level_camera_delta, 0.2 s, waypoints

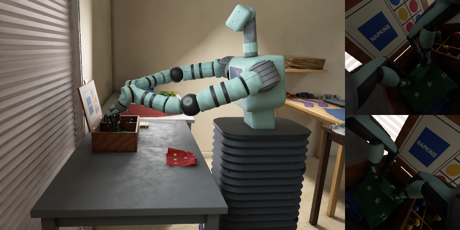R -274 372 1333, 9 97 -22, -96 3 -27, 0, tips 16 32 106, 16 44 106, 7 43 108. L -268 371 1261, 5 97 24, 99 -3 -11, 0, tips 13 -30 106, 17 -42 105, 3 -42 106. Base. Camera 478, 1 24 97, 100 -3 0

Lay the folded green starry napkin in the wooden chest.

R500500500t499528490i500484494m497489494 L499500500500500500500t502476490i499516493m501507496 B500500500
